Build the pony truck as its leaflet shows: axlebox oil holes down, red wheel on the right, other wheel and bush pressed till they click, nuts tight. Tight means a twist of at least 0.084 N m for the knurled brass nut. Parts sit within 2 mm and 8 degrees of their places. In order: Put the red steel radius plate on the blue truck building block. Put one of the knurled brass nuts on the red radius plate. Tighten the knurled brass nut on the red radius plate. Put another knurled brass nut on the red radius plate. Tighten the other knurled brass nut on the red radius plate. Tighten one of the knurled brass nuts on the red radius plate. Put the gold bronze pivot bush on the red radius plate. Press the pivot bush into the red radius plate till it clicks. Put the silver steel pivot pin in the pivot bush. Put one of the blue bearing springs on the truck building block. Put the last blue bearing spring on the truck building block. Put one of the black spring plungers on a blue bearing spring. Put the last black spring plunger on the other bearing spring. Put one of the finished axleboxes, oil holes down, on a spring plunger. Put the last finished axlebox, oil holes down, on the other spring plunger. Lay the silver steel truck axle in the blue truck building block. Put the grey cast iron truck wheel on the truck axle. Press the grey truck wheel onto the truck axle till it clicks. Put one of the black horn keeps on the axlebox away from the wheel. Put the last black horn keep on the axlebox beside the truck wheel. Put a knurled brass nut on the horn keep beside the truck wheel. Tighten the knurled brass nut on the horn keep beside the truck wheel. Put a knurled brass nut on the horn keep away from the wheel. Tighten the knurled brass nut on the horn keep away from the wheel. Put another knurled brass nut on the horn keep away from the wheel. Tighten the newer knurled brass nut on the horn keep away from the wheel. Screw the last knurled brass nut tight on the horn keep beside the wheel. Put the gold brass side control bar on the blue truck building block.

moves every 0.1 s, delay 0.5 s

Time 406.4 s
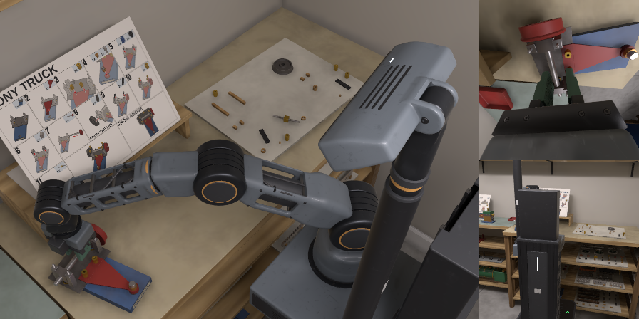C549 R412770419502600506590501457024e493699417

R542496556506495499500
R541497556506495499500
R540498557506495499500
R540499557505495499500
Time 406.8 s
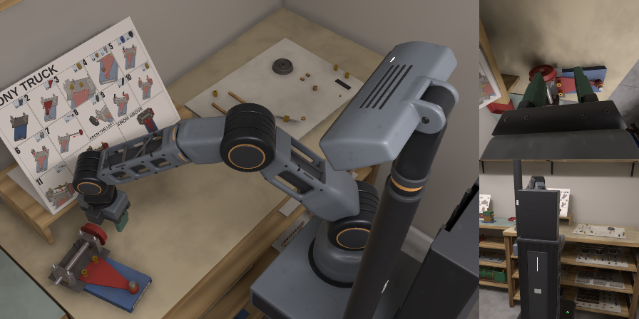C549 R430765437501599512593504462053e507682423

R540499557505495499500
R539500558506495499500
R538500559506495499500
R538501559506495499500
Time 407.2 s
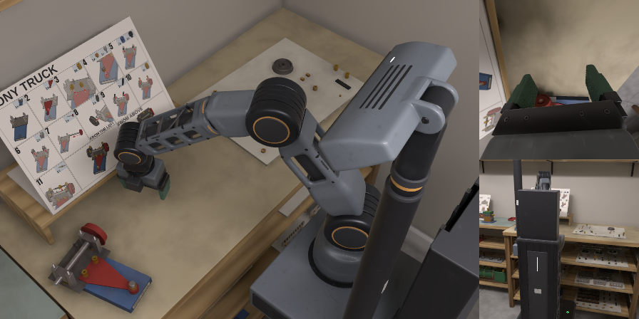C549 R448763460500598520595506470084e519673430

R538501559506496499500
R538502559506496499500
R537503560506495499500
R537503560506495498500
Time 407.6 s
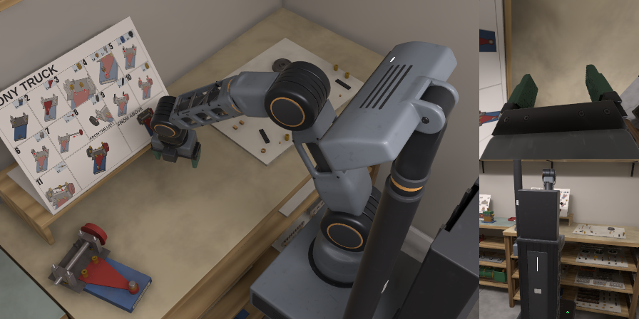C549 R465763484499596527597507477084e528669436

R537504560506495498500
R537505560507495498500
R537505561507496498500
R536505561506496498500
